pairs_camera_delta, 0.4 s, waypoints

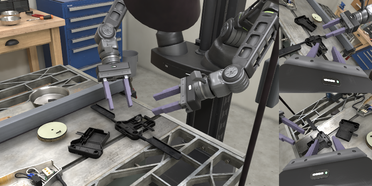R -64 40 954, 23 94 -24, -94 15 -31, 54. L 59 36 945, -84 30 45, 10 -73 68, 53. Camera 567, 2 -88 -47

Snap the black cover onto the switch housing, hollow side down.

R: position x=-45 y=+28 z=-32 rotation rx=-0.7 ry=+21.8 rz=+11.9 grip=+42 | L: position x=-11 y=-11 z=+0 rotation rx=+20.3 ry=-10.2 rz=-5.3 grip=+44
